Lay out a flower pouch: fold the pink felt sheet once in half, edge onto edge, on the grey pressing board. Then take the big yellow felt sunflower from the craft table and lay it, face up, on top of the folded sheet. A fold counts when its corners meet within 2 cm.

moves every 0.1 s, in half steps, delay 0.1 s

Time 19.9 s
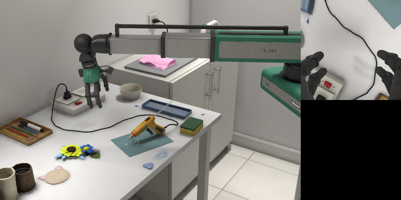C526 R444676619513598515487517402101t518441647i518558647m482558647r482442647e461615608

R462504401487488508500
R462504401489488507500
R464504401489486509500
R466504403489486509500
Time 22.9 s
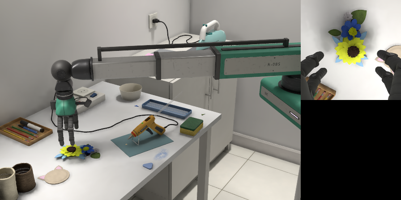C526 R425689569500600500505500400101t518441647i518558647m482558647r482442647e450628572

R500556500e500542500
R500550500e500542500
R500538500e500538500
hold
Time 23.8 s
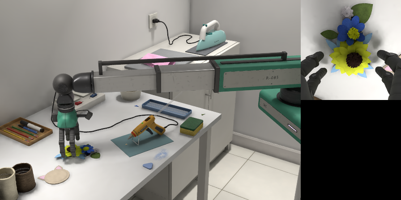C526 R425699569500600500505500400101t518441647i518558647m482558647r482442647e450638572

hold
R500504500
R500506500
R500506500
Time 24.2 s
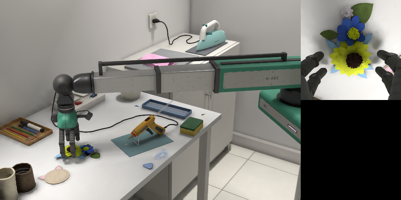C526 R425700569500600500505500400101t518441647i518558647m482558647r482442647e450638572

R500506500
R500506500
R500508500
R500508500
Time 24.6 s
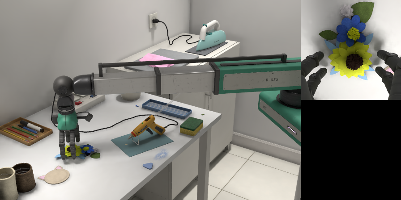C526 R425701569500600500505500400101t518441647i518558647m482558647r482442647e450640572

R500510500
R500510500
R500510500
R500510500
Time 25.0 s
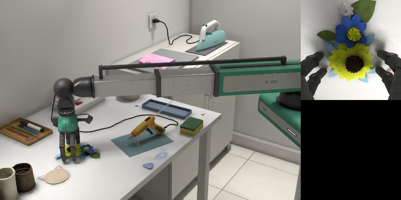C526 R425704569500600500505500400101t518441647i518558647m482558647r482442647e450642572

R500510500
R500510500
R500500500i500501500e500500500
hold
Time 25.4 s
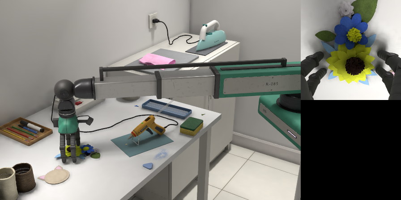C526 R425705569500600500505500400101t518441647i518558647m482558647r482442646e450643572

hold
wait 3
R500498500
hold
R500498500
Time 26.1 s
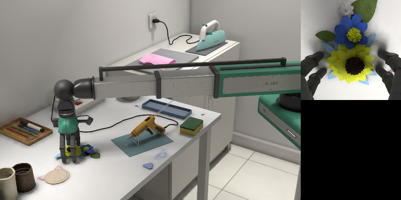C526 R425704569500600500505500400102t518441647i518559647m482559647r482441647e450643572

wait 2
Rt500507500i500494500m500494500r500506500
Rt500512500i500489500m500489500r500512500
Ri500489500m500489500
Rt500507500i500489500m500489500r500512500
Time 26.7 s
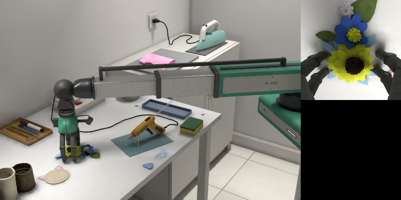C526 R425704569500600500505500400083t518451647i518550647m482550647r482450647e450643572

Rt500504500i500488500m500489500r500512500
Rt500503500i500488500m500489500r500512500
Rt500505500i500488500m500502500r500499500
Rt500497500i500499500m500498500r500503500
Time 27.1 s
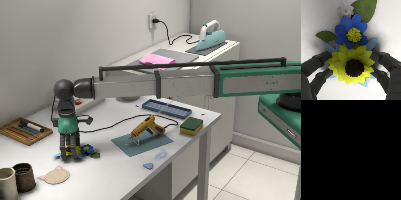C526 R425704569500600500505500400070t518454647i518540647m482544647r482456647e450643572

Rt500497500m500497500
Rr500505500
Ri500498500
hold
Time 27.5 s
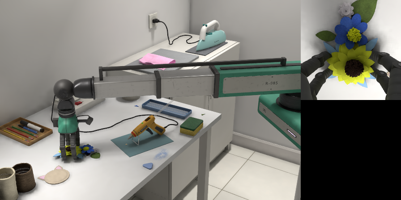C526 R425704569500600500505500400073t518451647i518541647m482543647r482456647e450643572

hold
hold
hold
hold
R500500500
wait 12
R494500501
R488500501
R480500502
R476500501
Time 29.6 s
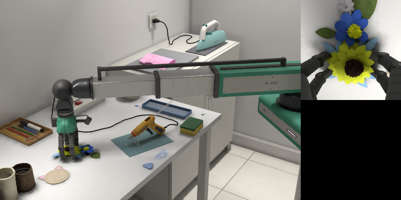C526 R422704569500600500505500400073t518451647i518541647m482543647r482456647e447643572

R478500501
R484500500
hold
R498500500
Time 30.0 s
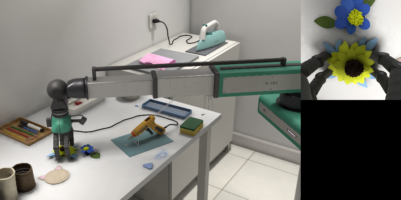C526 R419704569500600500505500400073t518451647i518541647m482543647r482456647e444643572

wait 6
R500494500e500494500
R500482500e500482500
R500468500e500468500
R500456500e500460500
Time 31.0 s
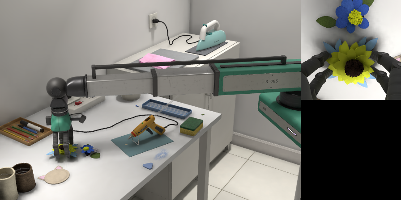C526 R419702569500600500505500400073t518451647i518541647m482543647r482456647e444641572

R500448500e500456500
R500442500e500456500
R500444500e500456500
R500444500e500458500
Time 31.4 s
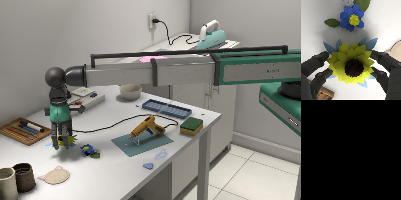C526 R419692569500600500505500400073t518451647i518541647m482543647r482456647e443632572

R500442500e500458500
R500444500e500458500
R500444500e500458500
R500444500e500458500
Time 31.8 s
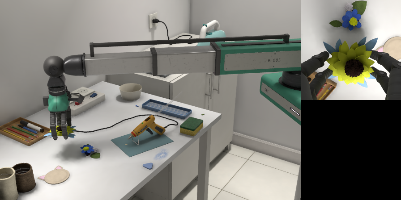C526 R419682569500600500505500400073t518451647i518541647m482543647r482456647e443622572

R500444500e500458500
R500446500e500458500
R500450500e500458500
R500462500e500462500
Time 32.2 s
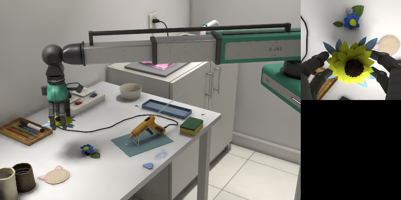C526 R419671569500600500505500400073t518451647i518541647m482543647r482456647e444609572

R500480500e500480500
hold
hold
hold
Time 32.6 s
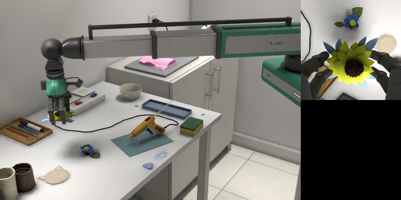C526 R419668569500600500505500400073t518451647i518541647m482543647r482456647e444606572

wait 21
R507500511500504500500
R513500528500510500500
R524500551500518500500
R534500571500524500500
